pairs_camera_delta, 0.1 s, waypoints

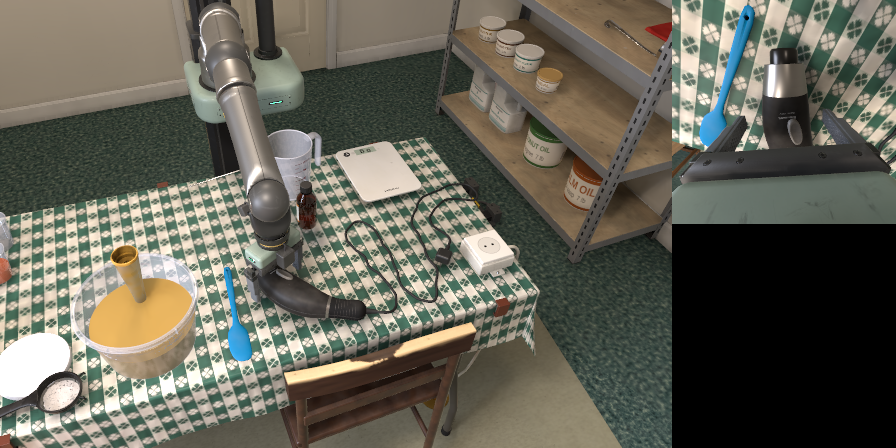R -126 117 1178, -1 72 70, 67 -51 54, 110. Base. Camera 965, 1 -71 -70

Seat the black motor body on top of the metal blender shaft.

position x=-2 y=+22 z=+21 grip=+1
